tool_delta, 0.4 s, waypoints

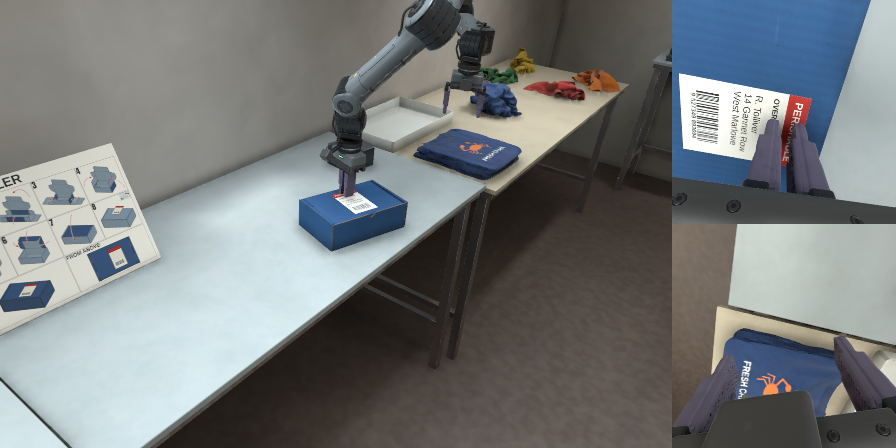R 429 586 1737, 0 100 0, -98 0 22, 94. L 66 723 1416, 0 100 0, -57 0 82, 12. Base. Camera 818, 3 51 86, 100 -5 0

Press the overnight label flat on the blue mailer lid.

R500501501500499499500 L500501497500500500500 B500500500
